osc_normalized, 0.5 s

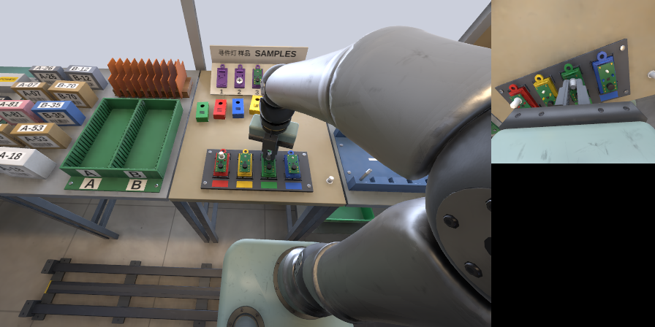R 337 102 46, 0 0 -100, -25 -97 0, 13. Camera 2 153 513, 54 3 -84, 5 -100 0

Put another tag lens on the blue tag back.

[-0.006, -0.019, 0.088, 0.000, 0.000, 0.000, 0.49]
